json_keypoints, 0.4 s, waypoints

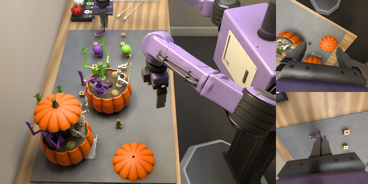R 494 -664 84, 3 0 -100, -96 26 -3, 7. L 424 16 292, 0 0 -100, 0 100 0, 94. Base. Camera 638 666 1100, -15 -63 -76, -97 25 -2
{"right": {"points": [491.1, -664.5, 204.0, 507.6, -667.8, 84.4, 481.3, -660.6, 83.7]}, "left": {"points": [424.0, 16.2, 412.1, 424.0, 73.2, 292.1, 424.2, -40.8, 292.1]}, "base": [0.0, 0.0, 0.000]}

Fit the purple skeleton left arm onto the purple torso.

{"right": {"points": [492.5, -656.2, 285.6, 508.6, -659.8, 166.0, 483.4, -652.2, 165.3]}, "left": {"points": [424.2, 16.4, 412.1, 424.2, 73.4, 292.1, 424.3, -40.6, 292.1]}}
